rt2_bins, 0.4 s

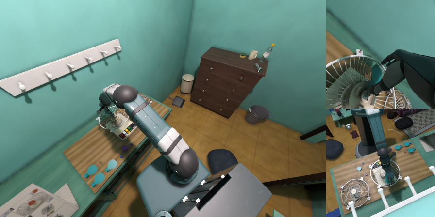R 730 215 955, -2 -5 -100, 94 34 -4, 60, tips 15 -4 124, 15 98 126, 6 44 67. Base. Camera 5 131 1666, 54 -35 -77, -54 -84 0

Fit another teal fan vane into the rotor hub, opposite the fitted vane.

0 128 128 130 128 128 128 91 128 127 128 128 129 128 128 128 131 128 128 128
